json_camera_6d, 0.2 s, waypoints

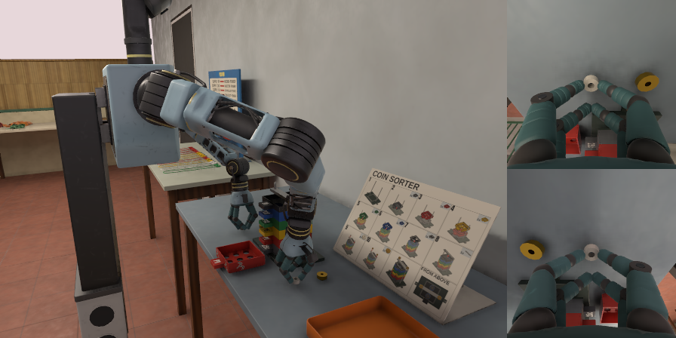R 110 292 1009, -6 90 42, -91 12 -39, 16, tips 19 -16 130, 19 16 130, -19 8 128, -19 -6 127. L -34 211 1339, 11 99 6, 92 -12 38, 16, tips 19 16 131, 19 -17 131, -19 -7 128, -19 7 128. Base. Camera 567, -2 -97 -25
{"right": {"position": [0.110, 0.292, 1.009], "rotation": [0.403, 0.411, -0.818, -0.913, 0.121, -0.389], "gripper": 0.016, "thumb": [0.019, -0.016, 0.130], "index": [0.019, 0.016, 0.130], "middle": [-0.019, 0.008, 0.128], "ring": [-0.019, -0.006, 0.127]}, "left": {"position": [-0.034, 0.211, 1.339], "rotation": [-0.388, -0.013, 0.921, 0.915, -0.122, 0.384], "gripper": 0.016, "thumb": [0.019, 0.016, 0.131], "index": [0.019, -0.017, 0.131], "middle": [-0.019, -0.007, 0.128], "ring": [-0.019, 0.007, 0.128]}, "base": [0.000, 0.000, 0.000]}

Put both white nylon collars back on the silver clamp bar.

{"right": {"position": [0.107, 0.238, 0.995], "rotation": [0.396, 0.412, -0.821, -0.917, 0.125, -0.380], "gripper": 0.001, "thumb": [0.019, -0.013, 0.130], "index": [0.019, 0.011, 0.129], "middle": [-0.019, 0.010, 0.129], "ring": [-0.019, -0.010, 0.129]}, "left": {"position": [-0.036, 0.157, 1.325], "rotation": [-0.388, -0.012, 0.922, 0.915, -0.121, 0.384], "gripper": 0.002, "thumb": [0.019, 0.013, 0.130], "index": [0.019, -0.011, 0.129], "middle": [-0.019, -0.011, 0.129], "ring": [-0.019, 0.011, 0.129]}, "base": [0.000, 0.000, 0.000]}
